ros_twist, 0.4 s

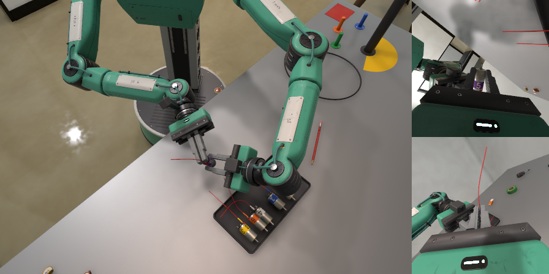R 715 247 162, 90 44 -6, 38 -82 -43, 4. L 700 272 111, -30 -80 -53, 93 -12 -34, 24. Camera 1028 307 814, -50 -8 -86, -15 99 0

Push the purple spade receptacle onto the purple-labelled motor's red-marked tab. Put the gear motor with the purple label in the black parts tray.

right_twist: {linear: {x: -0.005, y: 0.008, z: -0.017}, angular: {x: -0.02, y: 0.03, z: 0.01}}
right_gripper: {position: 0.000}
left_twist: {linear: {x: 0.000, y: 0.000, z: 0.000}, angular: {x: 0.00, y: 0.00, z: 0.00}}
left_gripper: {position: 0.000}
